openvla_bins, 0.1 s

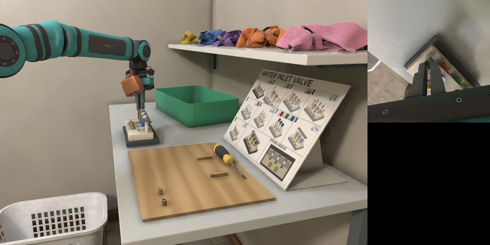R -180 -68 1191, 1 96 29, 96 7 -25, 7. Camera 376, -1 -96 -28

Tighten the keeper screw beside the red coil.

128 128 128 128 89 117 52
